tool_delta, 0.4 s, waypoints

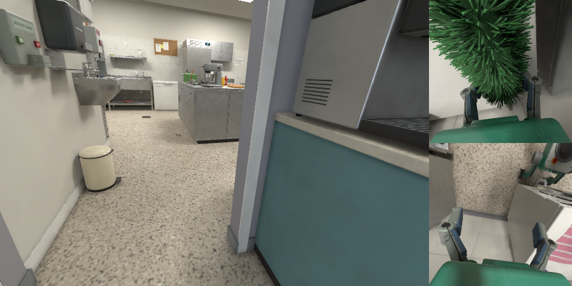R -3483 64 4196, 0 100 0, 30 0 -95, 116. L -3582 166 3367, -21 98 -4, 18 0 -98, 63. Base. Camera 1046, 2 34 94, 100 -5 0

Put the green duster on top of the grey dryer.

R500500500500500500500 L509519469500501500490 B500500500
